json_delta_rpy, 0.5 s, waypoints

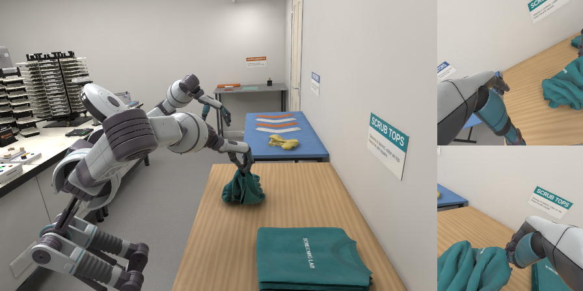R 728 -92 227, 24 13 -96, 97 -9 23, 0, tips 20 51 153, 31 64 155, 6 58 153. L 632 253 337, 0 0 -100, -100 0 0, 119, tips 21 14 152, 30 -130 154, 6 -130 154. Base. Camera 553 -1234 763, 6 94 -35, 99 -9 -7

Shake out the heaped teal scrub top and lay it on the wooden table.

{"right": {"position": {"x": -6.2, "y": 25.2, "z": 104.6}, "rotation": {"roll": -4.0, "pitch": -9.2, "yaw": 3.5}, "thumb": {"thumb_x": 6.1, "thumb_y": 35.1, "thumb_z": -17.1}, "index": {"index_x": -3.4, "index_y": -26.4, "index_z": -12.5}, "middle": {"middle_x": 0.6, "middle_y": -8.2, "middle_z": -4.6}}, "left": {"position": {"x": 0.2, "y": 0.0, "z": -0.1}}}
